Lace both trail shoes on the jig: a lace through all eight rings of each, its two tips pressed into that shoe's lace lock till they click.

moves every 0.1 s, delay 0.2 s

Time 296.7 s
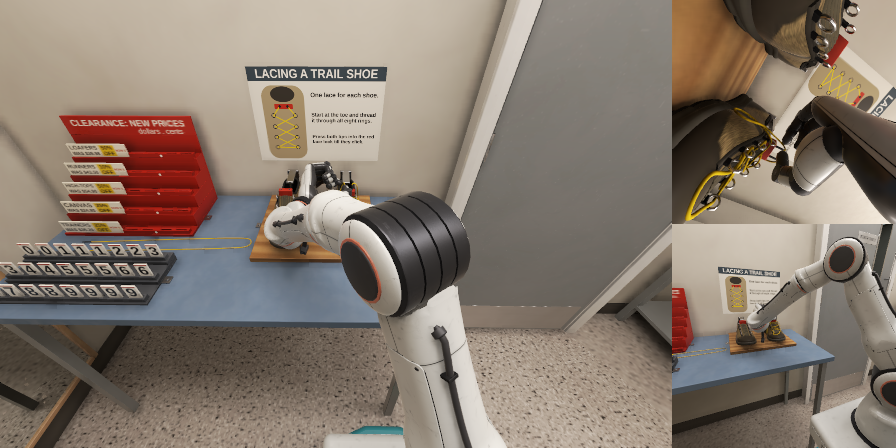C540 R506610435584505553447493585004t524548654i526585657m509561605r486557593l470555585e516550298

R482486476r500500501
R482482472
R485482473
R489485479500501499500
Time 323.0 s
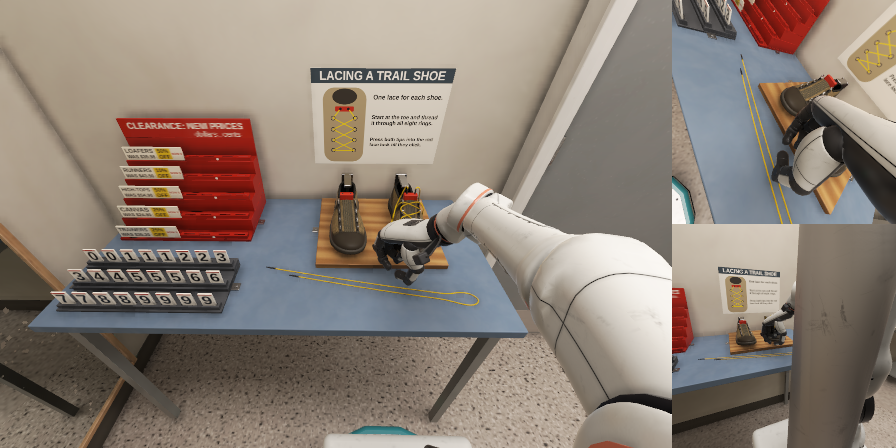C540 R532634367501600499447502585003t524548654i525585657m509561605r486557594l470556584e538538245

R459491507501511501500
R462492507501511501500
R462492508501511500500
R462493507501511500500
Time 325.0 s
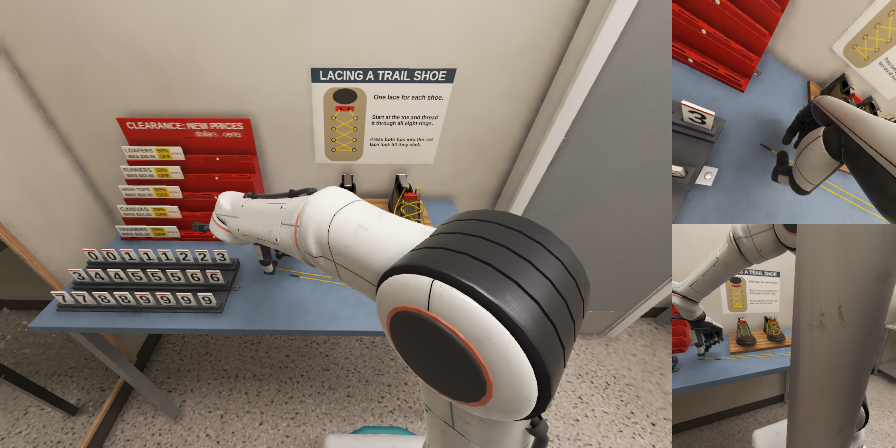C540 R459644380501600500526500597003t524548654i525585657m509561605r486557594l470556584e522541278

hold
hold
hold
hold
hold
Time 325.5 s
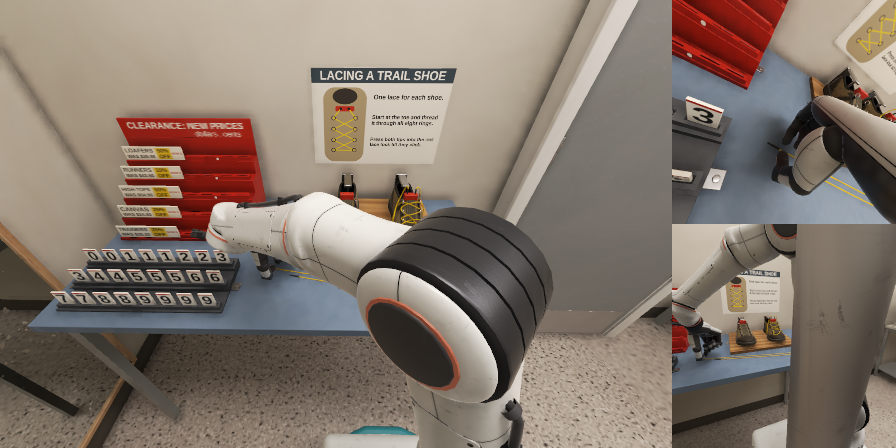C540 R458646380500600500528500596003t524548654i525585657m509561605r486557594l470556584e520542280

hold
R502499500
hold
hold
R501499499
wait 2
R499501501500496501500
R498504503500493501500
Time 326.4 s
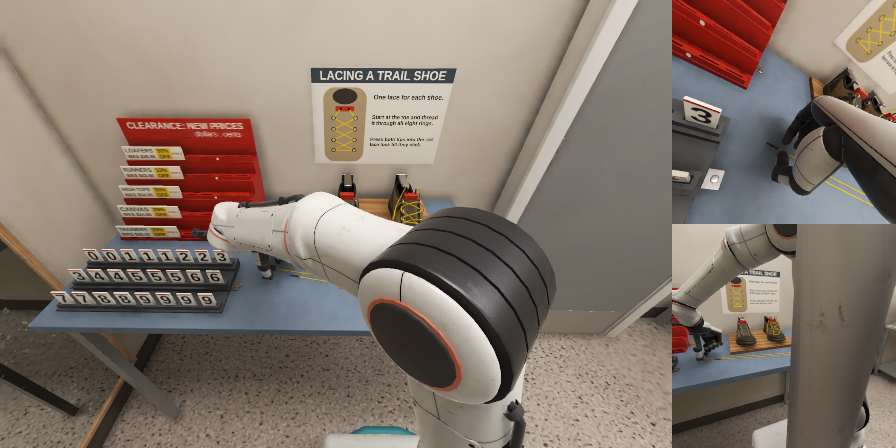C540 R458646380500600500528500596003t524548654i525585657m509561605r486557594l470556584e521542279

R499505502500495500500
R500504500
R501505500
R501506500
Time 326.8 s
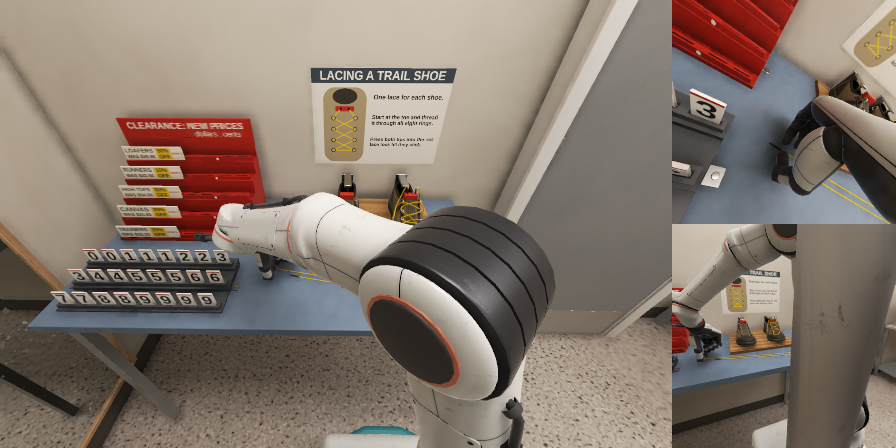C540 R457648381500600500521500598003t524548654i525585657m509561605r486557594l470556584e521542280

R501504499
hold
hold
hold
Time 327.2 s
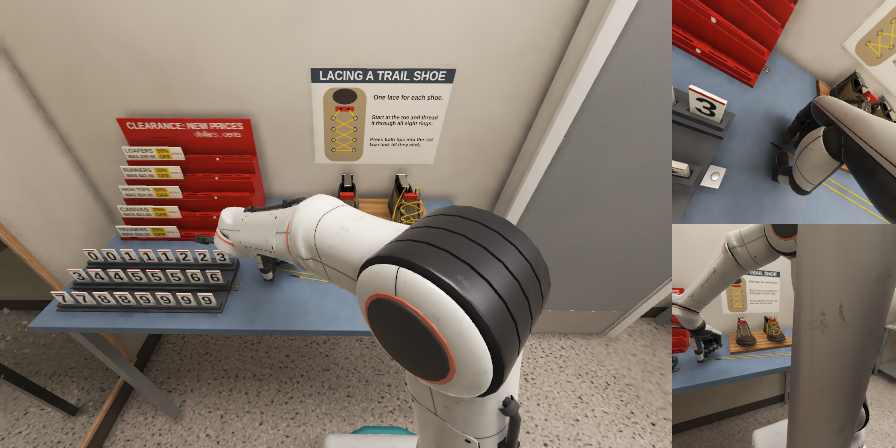C540 R457649382500600500521500598003t524548654i525585656m509561605r486557594l470556584e520542280

hold
Rt500505500i500496501
R500502499
Ri500496501
R501502498t500503500i500496501
Rt500503500i500496501
Rt500503500i500496501
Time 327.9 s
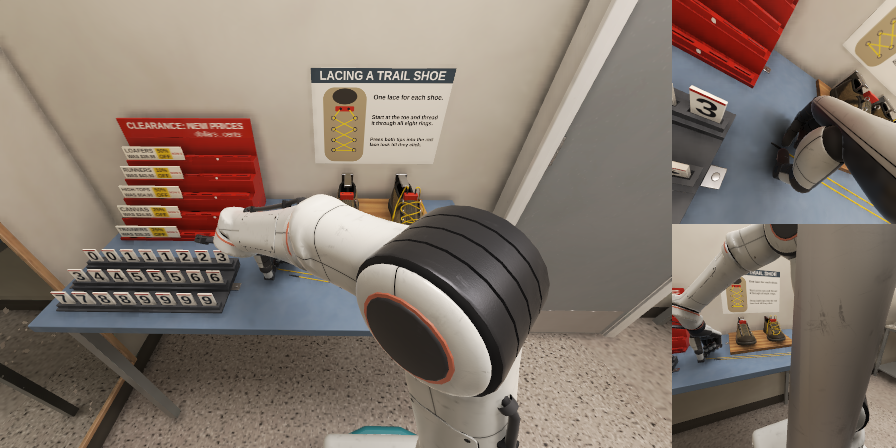C540 R457649382500600500521500598000t525553654i526580656m509561605r486557594l470556584e520542280

Rt500503500i500496501
Rt500504500
Rt500501499i500499500
R501501499t501508495i501493496m500501498r500500498l501500498
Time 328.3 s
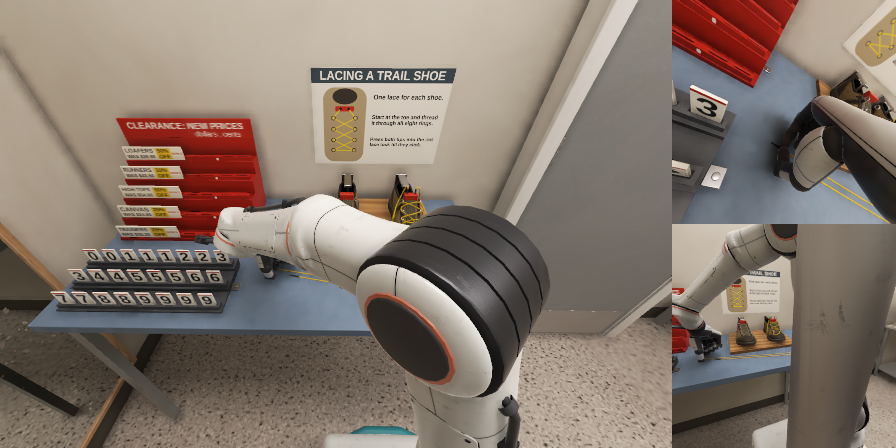C540 R457649382500600500521500598000t525556655i526575656m509561605r486557594l470556584e520542280

R501499499t502516491i503486492m500499495r500500496l501501496
R501494499t503519489i504482489m500500495r500500496
R498488499m500500495r500500496l501501496
R495484500m500500495r500500496l501501497
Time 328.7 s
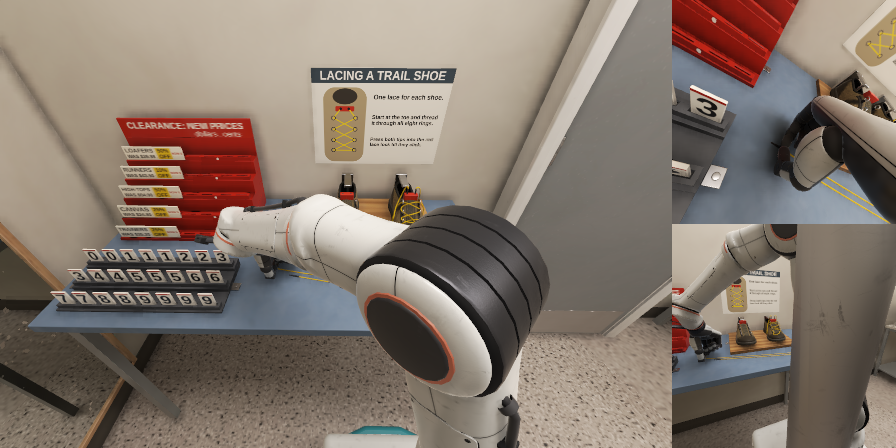C540 R457649381500600500521500598000t525557654i527575656m509561602r486557591l470556581e520542280

R497489500m500500496r500500496l501501497
Rm500500496r499501496l500501497
Rm500500496r499501496l500500497
Rm500500496r500501496l500501497
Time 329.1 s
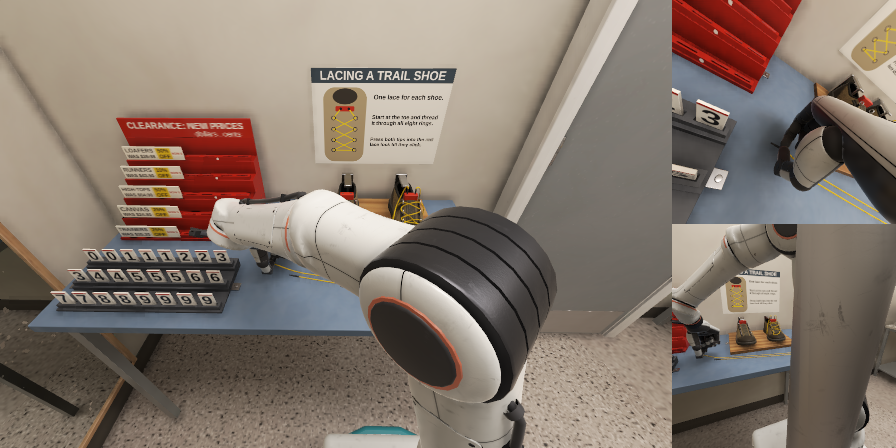C540 R456644382500600500521500598000t525557654i527575656m509562596r486558586l470557577e521542279

R502497500500502500500m500501496r500501496l500501497
R505489499502511501500
R510478498504522502500m500502498r499502498
R515468497505533502500
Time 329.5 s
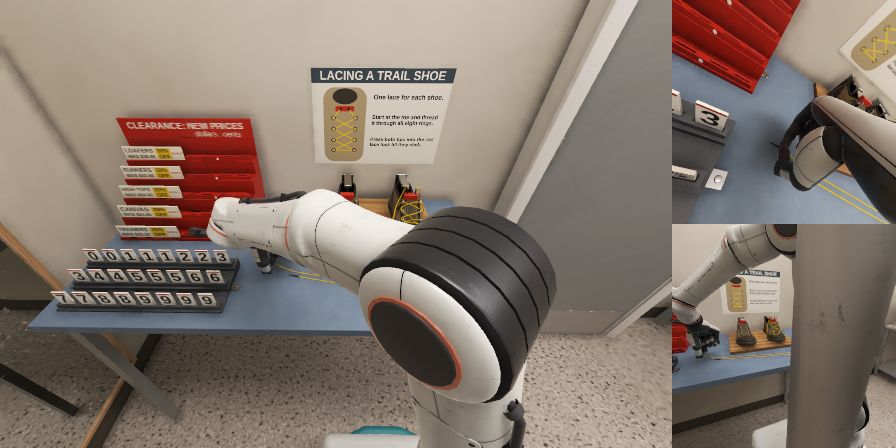C540 R456643382500600500525500597000t525557654i527575656m509562591r486559581l469559573e521542279

R517462497506541502500
R517465498506542503500
R517472499505539504500
R517479501504538506500
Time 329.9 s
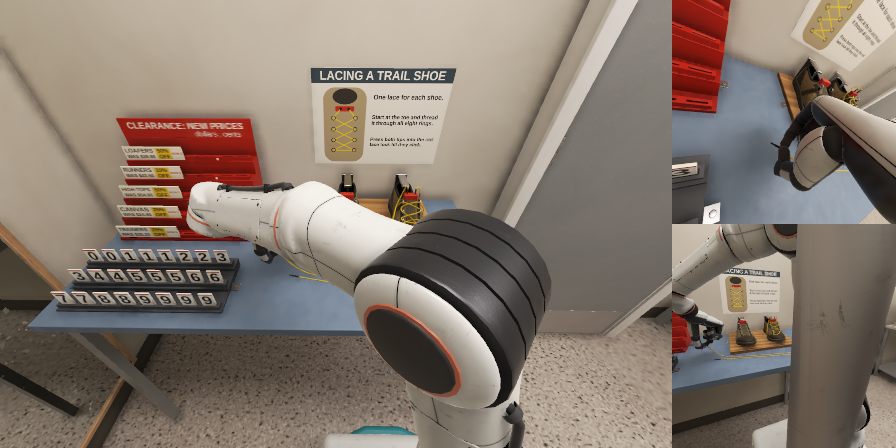C540 R462629381497599510570495571000t525557654i527575656m510564589r486560580l469559573e518542280

R517483502504538508500
R517488503505537510500
R517492504506538512500
R519495505505540514500
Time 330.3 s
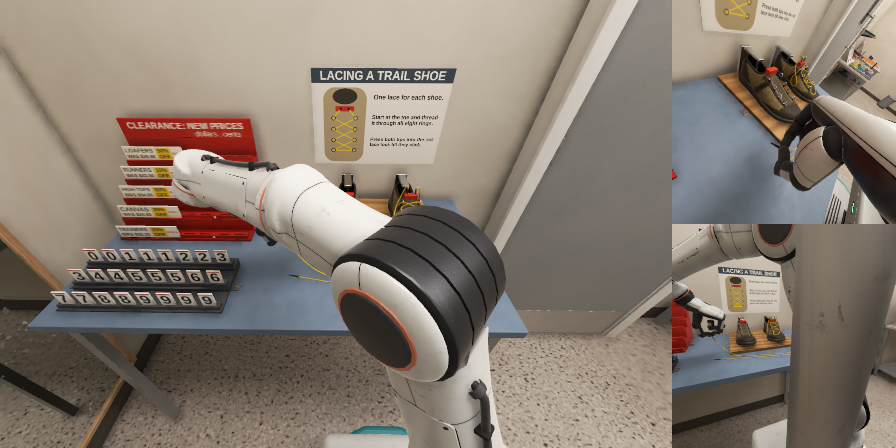C540 R469620382493598521598502522000t525557654i527575656m510564589r486560580l469559573e515545285

R520496506504542517500
R521495507503542519500
R522494507502542521500
R522494506499541522500
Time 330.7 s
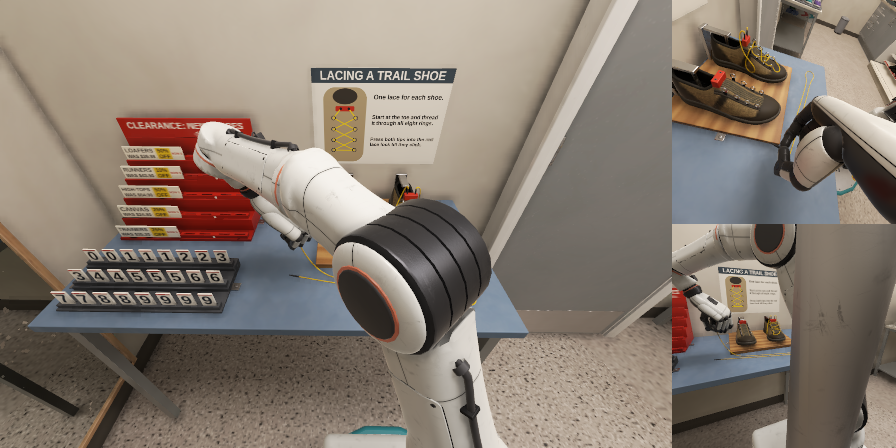C540 R477618386487593535589526463000t525557654i527575656m510564589r486560580l469559573e518546290

R522494507498539524500
R523494508498537524500
R524493508497534521500
R526491510497527515500
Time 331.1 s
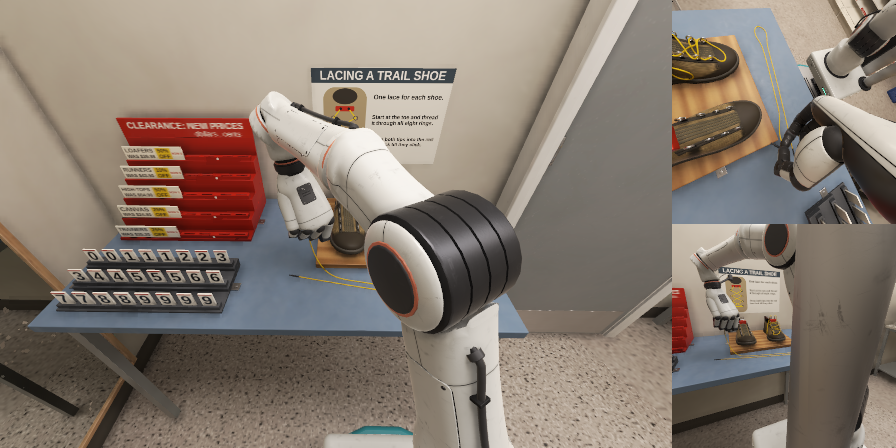C540 R486616390481587545538549422000t525557654i527575656m510564589r486560580l469559573e526544291

R529490512498521510500
R533490513498517506500
R533492514497513502500
R526501513497511500500
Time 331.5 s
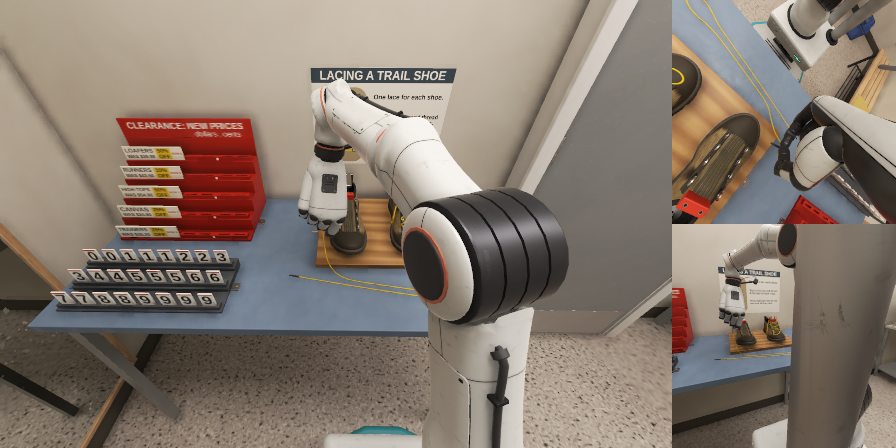C540 R497612395483585549495549413000t525557654i527575656m510564589r486560580l469559573e532544293

R516512509497510499500
R507524505498509499500
R502529504498508500500
R500525504498507500500
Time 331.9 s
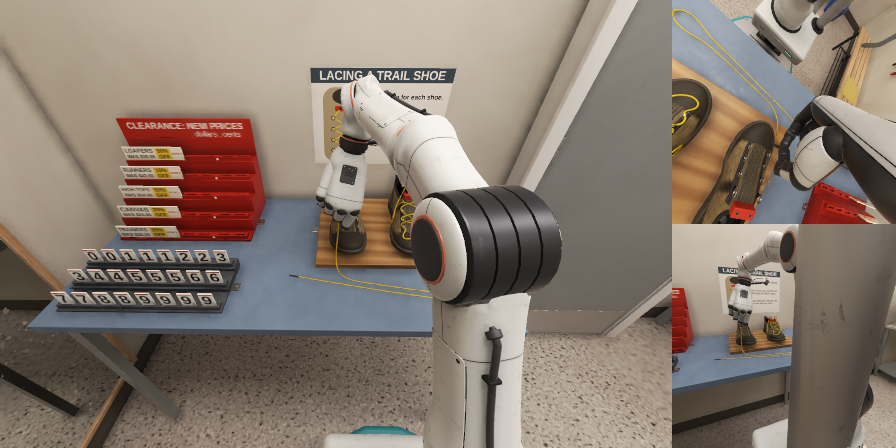C540 R507615400490588547480544413000t525557654i527575656m510564589r486560580l469559573e533547298

R500516506500504500500
R501507511
R502502515500500500500
R501499510500500500500
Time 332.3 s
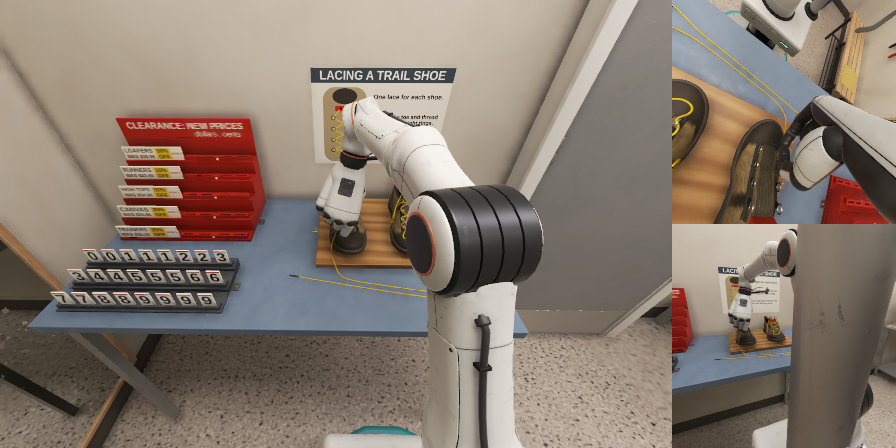C540 R507625403495589545472542414000t525557654i527575656m510564589r486560580l469559573e533549303

R500499503
hold
hold
hold
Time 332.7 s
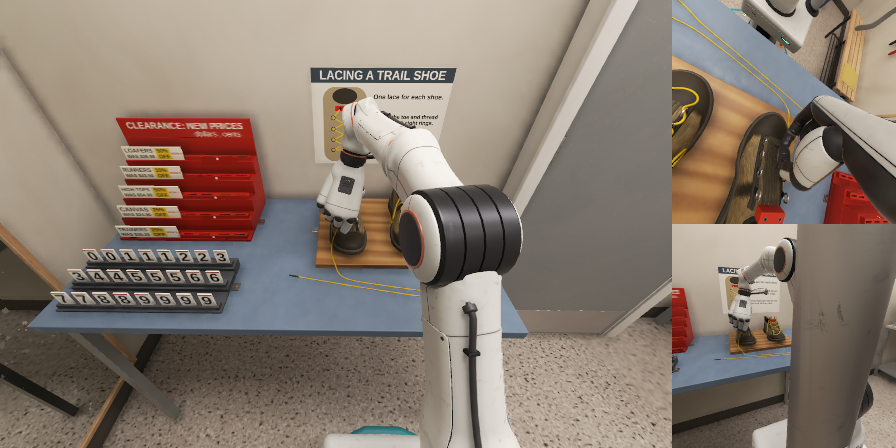C540 R508625406495589545472542414000t525557654i527575656m510564589r486560580l469559573e533551306

hold
R502505499
R503510499
R502508499
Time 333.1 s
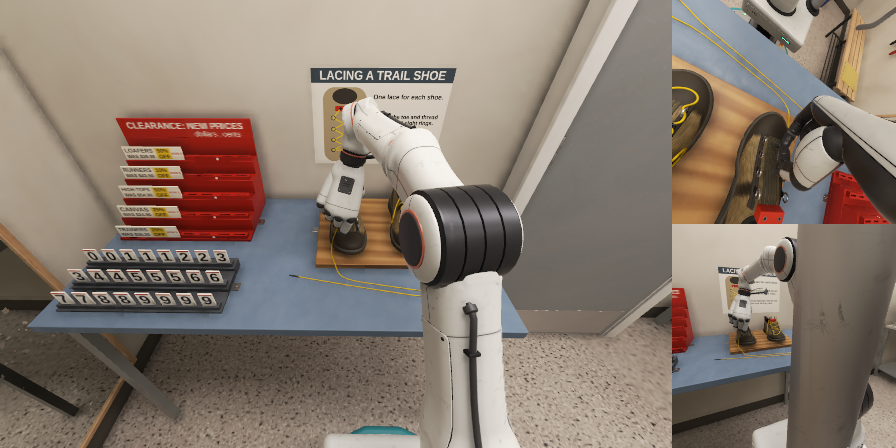C540 R508626406495589545472542414000t525557654i527575656m510564589r486560580l469559573e533551306

hold
R501499498
hold
hold
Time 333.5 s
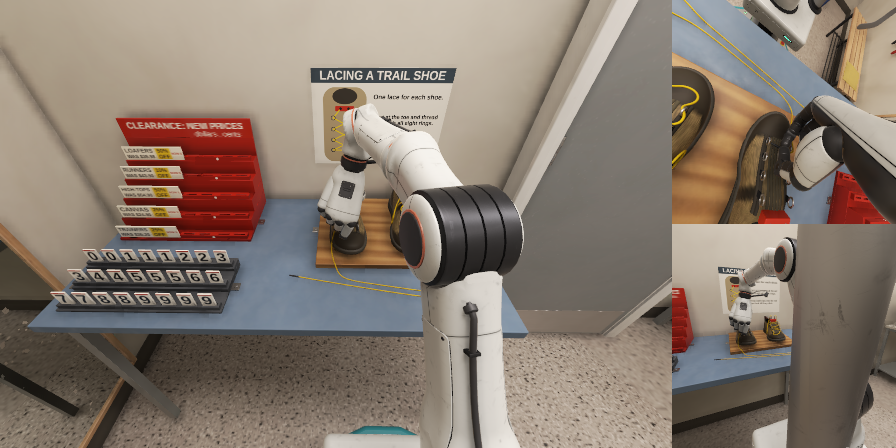C540 R508628406495589545472542414000t525557654i527575656m510564589r486560580l469559573e533551305

hold
R502499499
R504499498
R506500498
R506500498
R504500499
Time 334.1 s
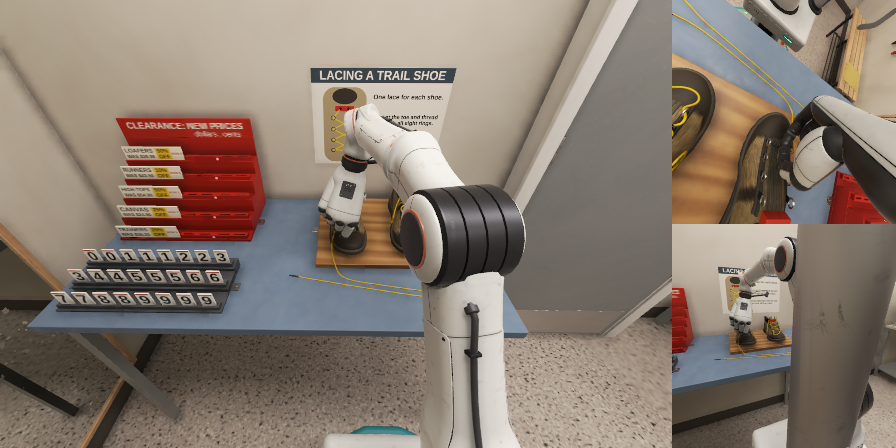C540 R509628406495589545472542414000t525557654i527575656m510564589r486560580l469559573e533550305

R502499499
hold
hold
R505500498
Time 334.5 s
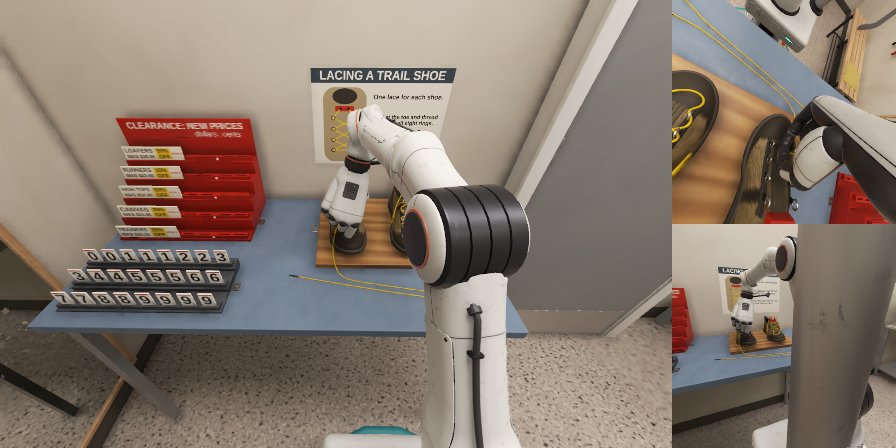C540 R510629406495589545472542414000t525557654i527575656m510564589r486560580l469559573e534550305

R508501498
R506500498
R502499499
hold
hold
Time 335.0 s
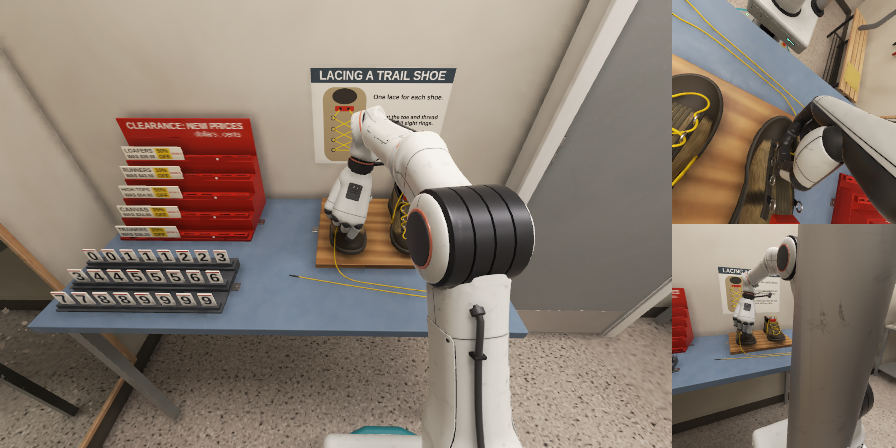C540 R512629405495589545472542414000t525557654i527575656m510564589r486560580l469559573e534550304

R505500498
R508500497
R507499498
hold
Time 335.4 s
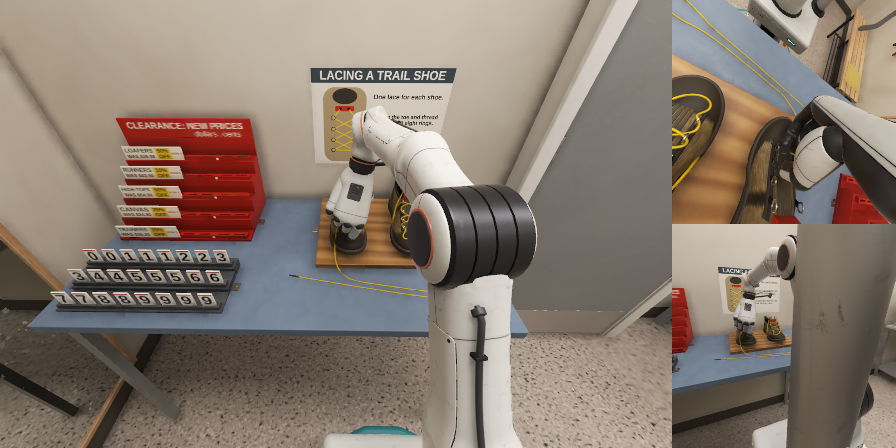C540 R514629405494589545472542414000t524557654i526575656m510564589r486560580l469559573e535549304

hold
hold
Ri504482489r500501499
Rt503513493i503488493m500500503r500500502l501499502
Rt501500498i500500498m499499506r500499505l502496504
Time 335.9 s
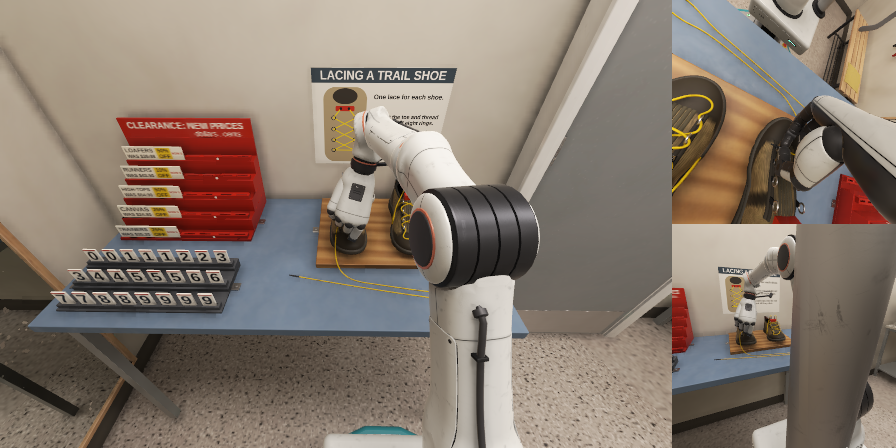C540 R514629405494589545472542414000t523558654i526575656m510564589r486560580l469559573e535549304

Rt501492501i499509500m499500511r500497511l501497510
Rt501490501i497511500r500498507
Rt502489501i497510501m500501506l500500506
Rt504491501i499503500m500500503r500500503
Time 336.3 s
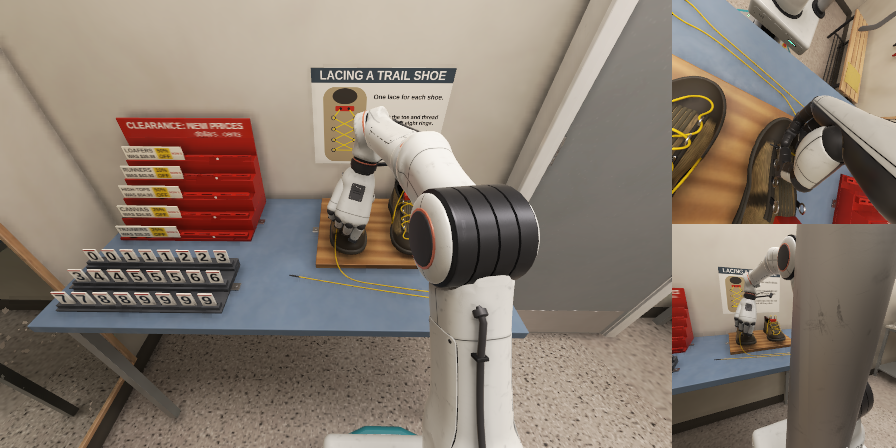C540 R514629405495589545472542414000t522553654i526582656m509563600r486557589l470555582e535549304

Rm500500502l500500502
R500499499t501497501i500499500m500499502r500500503
R498494498m500499502r500500502
R496489498t500499501
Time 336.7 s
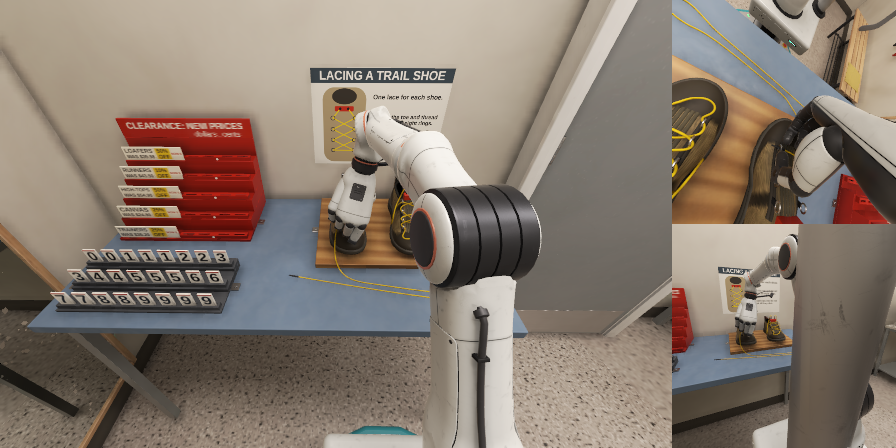C540 R515629405495589545472542414007t526546654i525586656m509563603r486557592l469555585e535549304

R495487498t499502500i500499500m500499502
R495489498t499503500
R496494498t499503500
hold
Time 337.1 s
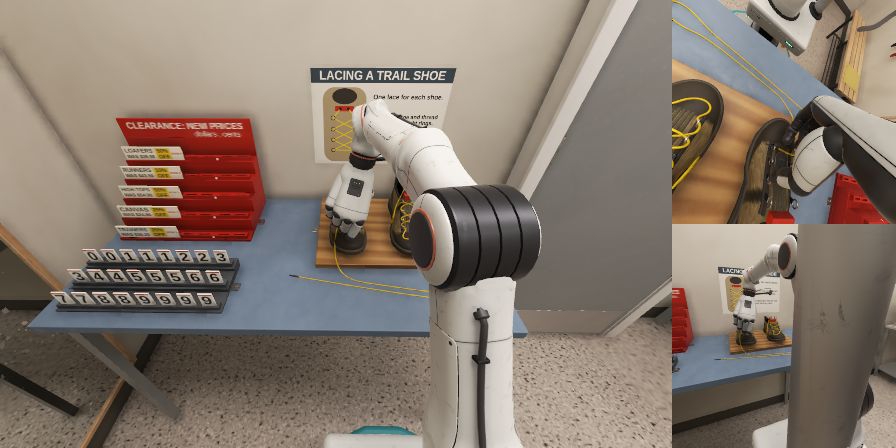C540 R513624404495589546472542414005t525547655i525586657m509562605r486557593l469555585e534549303

hold
hold
hold
R511501499499493505500
R521505500499487509500
